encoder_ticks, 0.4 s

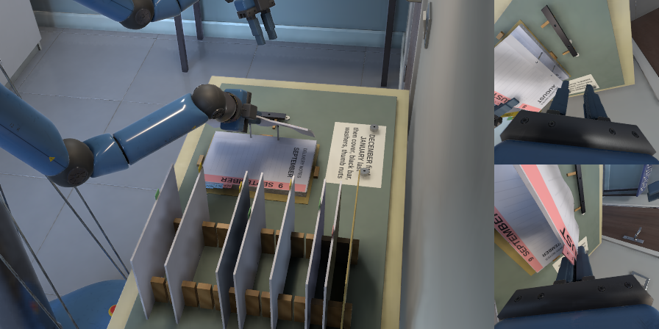R joints -34 20 78 21 -56 46, 568 186 205, 39 61 -69, 13 71 70, 8. L joints 38 37 66 28 -100 -82, 595 482 244, 30 -36 -88, 76 65 0, 30. Torso joints 833. Base. Camera 650 -1073 1214, -6 73 -68, 100 3 -6
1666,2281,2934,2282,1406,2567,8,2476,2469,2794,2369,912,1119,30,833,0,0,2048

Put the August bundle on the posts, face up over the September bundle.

1670,2276,2899,2237,1399,2562,0,2476,2469,2793,2369,913,1119,30,833,0,0,2048
